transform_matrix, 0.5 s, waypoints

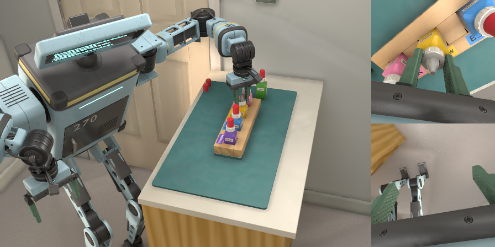R 384 -314 195, 0 0 -100, 0 -100 0, 110. L 350 487 124, 1 -1 -100, -37 -93 1, 32. Base. Camera 1263 -571 1074, -61 51 -60, 68 73 -6
right matrix: 1.000 -0.001 0.004 0.384 -0.001 -1.000 0.000 -0.314 0.004 0.000 -1.000 0.195; gripper: 0.110
left matrix: 0.929 -0.371 0.005 0.350 -0.371 -0.929 -0.008 0.487 0.008 0.006 -1.000 0.124; gripper: 0.032
base: 0.000 0.000 0.000

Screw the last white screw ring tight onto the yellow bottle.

right matrix: 1.000 -0.001 0.001 0.385 -0.001 -1.000 0.000 -0.314 0.001 0.000 -1.000 0.194
left matrix: 0.083 -0.997 0.003 0.350 -0.997 -0.083 0.004 0.487 -0.004 -0.003 -1.000 0.122; gripper: 0.029
